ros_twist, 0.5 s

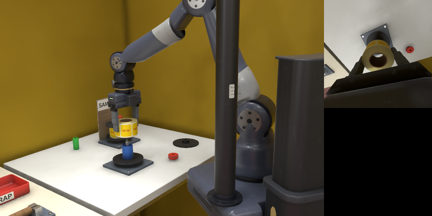R 365 319 149, 0 0 -100, 48 -88 0, 76. Camera -779 531 491, 93 -28 -24, -30 -96 -3

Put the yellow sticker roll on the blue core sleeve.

twist: {linear: {x: -0.001, y: 0.000, z: -0.076}, angular: {x: 0.00, y: 0.00, z: 0.00}}
gripper: {position: 0.069}
